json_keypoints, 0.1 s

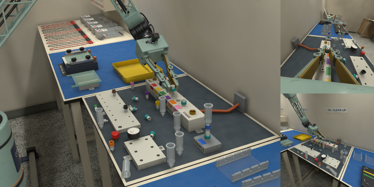R 767 -219 106, 0 -90 -44, -100 2 -3, 18. Base. Camera 307 -1204 600, 29 85 -44, 93 -35 -7
{"arm": {"points": [767.4, -111.1, 158.6, 786.4, -219.4, 107.0, 748.2, -218.8, 105.8]}, "base": [0.0, 0.0, 0.000]}

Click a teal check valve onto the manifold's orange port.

{"arm": {"points": [776.2, -122.4, 138.8, 786.8, -234.6, 96.6, 766.8, -234.7, 96.5]}, "base": [0.1, -0.1, 0.000]}
